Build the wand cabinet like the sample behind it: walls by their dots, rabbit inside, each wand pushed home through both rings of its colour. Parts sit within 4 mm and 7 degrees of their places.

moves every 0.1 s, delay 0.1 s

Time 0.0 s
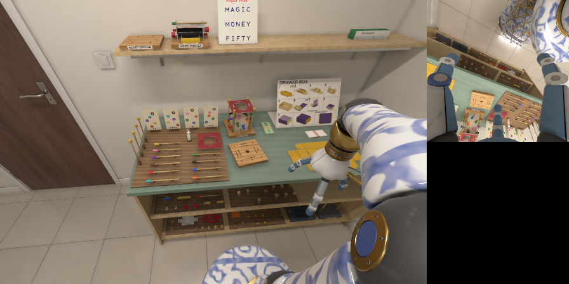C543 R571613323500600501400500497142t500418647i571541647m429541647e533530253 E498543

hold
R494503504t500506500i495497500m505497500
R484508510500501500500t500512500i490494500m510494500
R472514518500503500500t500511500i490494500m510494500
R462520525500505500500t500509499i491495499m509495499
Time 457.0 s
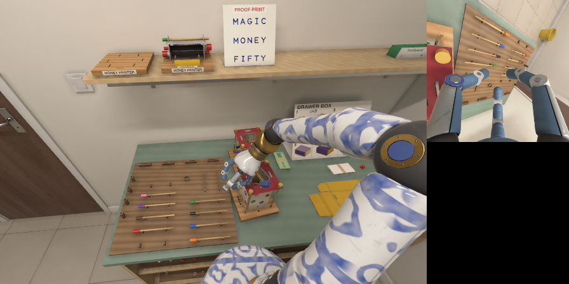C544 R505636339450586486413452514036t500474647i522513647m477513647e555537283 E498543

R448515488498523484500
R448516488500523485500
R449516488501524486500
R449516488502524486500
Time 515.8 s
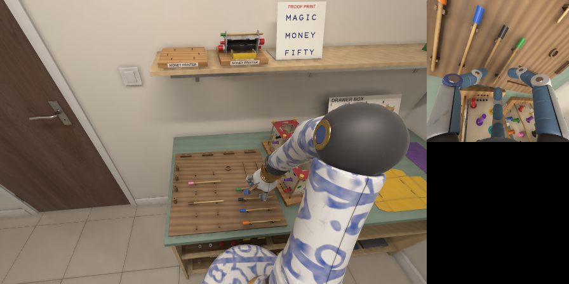C544 R546665356500596529493471595040t500472647i525514647m476514647e544538291 E498543

Ri498499500m501499500
Rt500501500
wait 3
R491502500500501497500
R481505499501502493500
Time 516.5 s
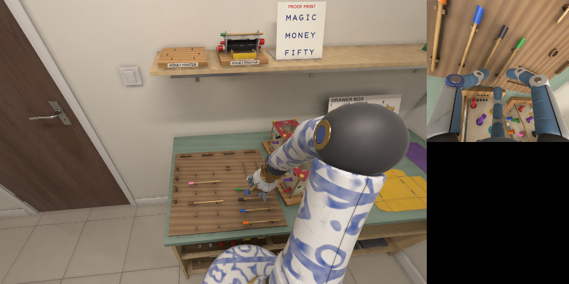C544 R546665356500596529493471595036t500474647i523513647m478513647e542538292 E498543

R475505498501502490500
R477505498501503489500
R478505498501503489500e445507500
R477504499501502488500e444510497
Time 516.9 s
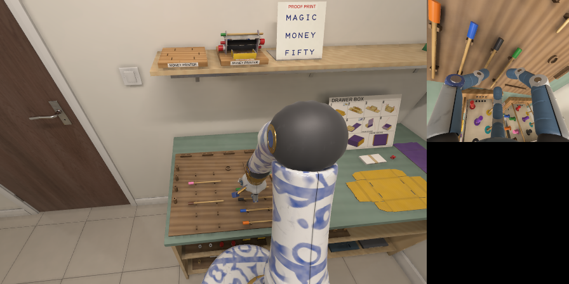C543 R536667355514594530493470595036t500474647i523513647m477513647e520540294 E498543

R476504499501503487500e441515493
R478505499502503488500e445517492
R487509500502501492500
R495511500501500496500
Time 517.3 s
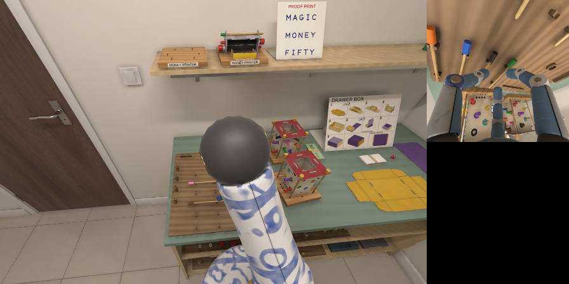C543 R528669355531590531491470595036t500474647i523513647m477513647e499546291 E498543

R499508500
hold
hold
hold
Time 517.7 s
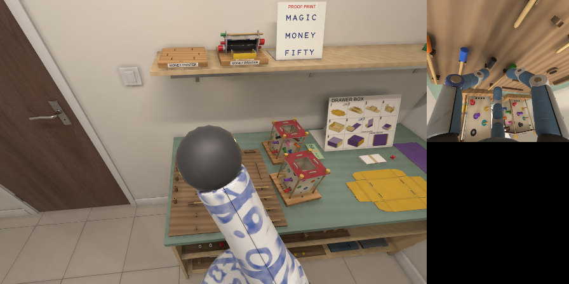C543 R527672355532589532490470595036t500474647i523513647m477513647e496548292 E498543

R500511499
R500522498499501500500
R500521499
R500513500
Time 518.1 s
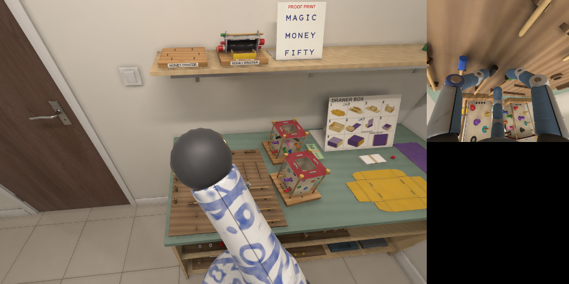C544 R527679354533589531491471595036t500474647i523513647m477513647e492553296 E498543

R500506499
hold
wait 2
Rt500504501i495497500m505497500
hold
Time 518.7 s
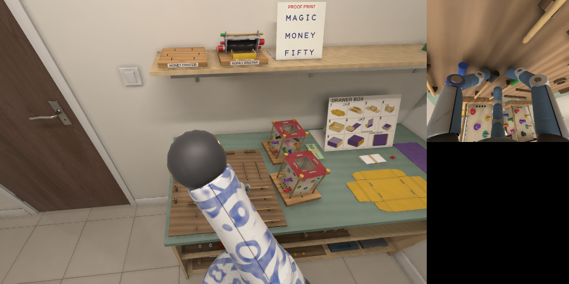C543 R527680354533589530491471595035t500476646i523513647m477513647e491554297 E498543

Rt500504501i495497500m505497500
Rt500499500i495497500m505497500
Ri495497500m505497500
Ri495497500m505497500
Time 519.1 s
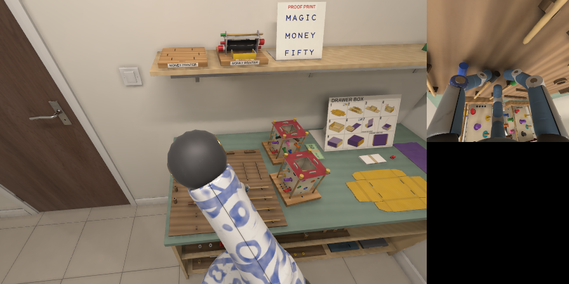C543 R527680354533589530491471595023t500479647i516509647m484509647e491554297 E498543

Ri495497500m506497500
Ri495497499m506497499
Ri495497499m506497499
Ri495497499m505497499
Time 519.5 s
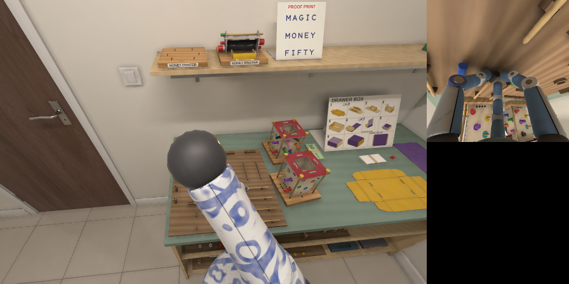C543 R527680354533589530491471595014t500478646i511506647m490506647e491554297 E498543

Ri496498500m504498500
Ri496498500m504498500
Rt500501500i499499499m501500499
hold
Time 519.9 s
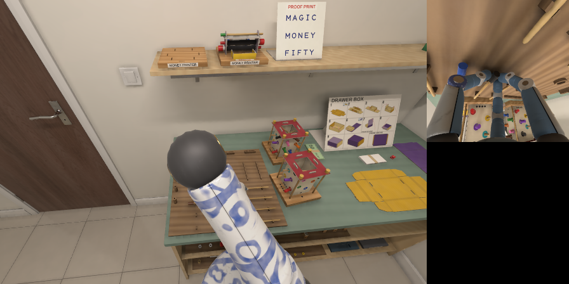C543 R527680354533589530491471595009t500478646i507504647m494504647e491554297 E498543

Rm501500499
hold
hold
Rt500504498i495497497m505497497
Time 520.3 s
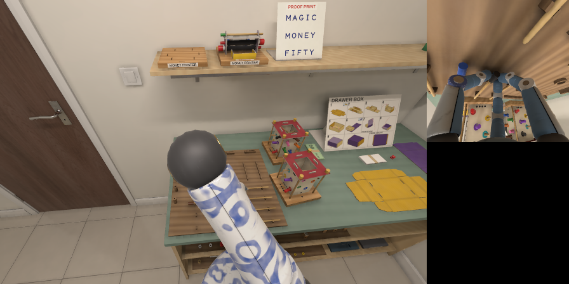C543 R527680354533589530491471595010t500478647i508504646m493504647e491554297 E498543

R500500500t500509497i489494494m510494494
Rt500513494i484491489m515491489
R500498500t500508497i489494494m510494494
R500489499498499498500m510495494
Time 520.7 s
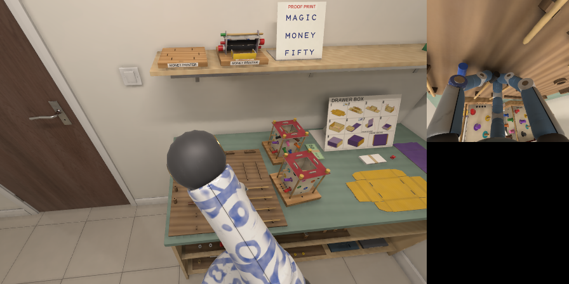C544 R527680354533589531491471595006t500480646i506503645m495502645e491554297 E498543

R502479498493496495500
R507472494483491489500
R512468490473487483500t500509496i489494493m511494493
R515467488466485482500t500510496i488493492m513493492
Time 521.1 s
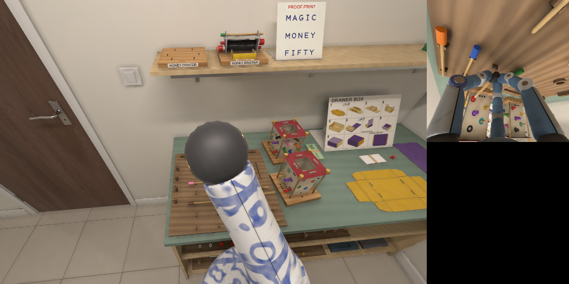C544 R530669351544589515476496597006t500480646i506503646m495503646e502547296 E498543

R516468486463486484500t500511495i486492491m514493491
R517468485462487487500t500512495i485492490m515492490
R516471485463488490500
R515480492471491493500
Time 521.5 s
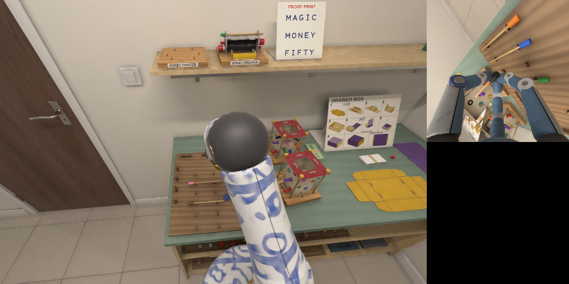C544 R538655344561577481462550578006t500480646i506503646m495502645e508547301 E498543

R514490499481495496500
R509496501490498498500
hold
R501500500t500508497i490494494m510495494
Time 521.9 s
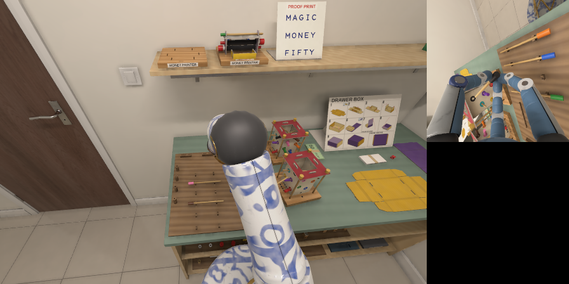C544 R542653343564571470460564566006t500480646i506503646m495502645e508550305 E498543

hold
hold
hold
R507500504500501500500
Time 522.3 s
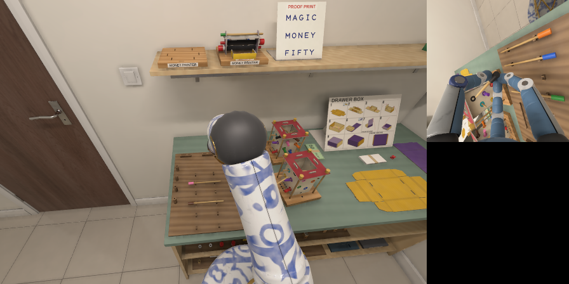C544 R542653343565570470461564566006t500480646i506503646m495503646e508550306 E498543

R514499508500501501500
R516499510500501501500
R514499509499501501500
R512500506
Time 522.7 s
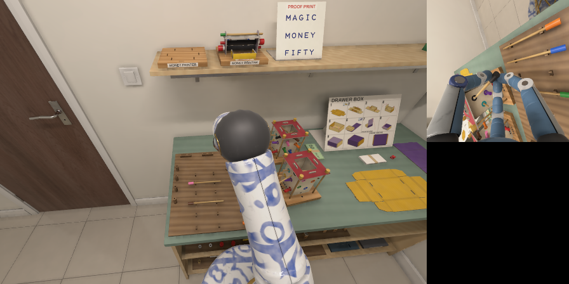C543 R548652347563571469461564566006t500480646i506503646m495503646e511551308 E498543

R509500505
R507499503
R506499503
R506500503
